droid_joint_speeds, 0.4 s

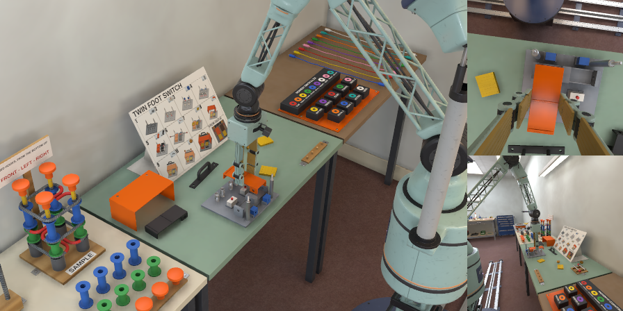R joints -16 36 124 0 19 -164, 629 170 93, 1 0 -100, 1 100 0, 57. Torso joints 154. Base. Camera -326 1623 1443, 46 -66 -59, -82 -57 1

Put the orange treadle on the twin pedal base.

[0.00, 0.04, 0.01, 0.00, -0.05, 0.00, 0.73, 0.000, 0.000, 0.000, 0.000]
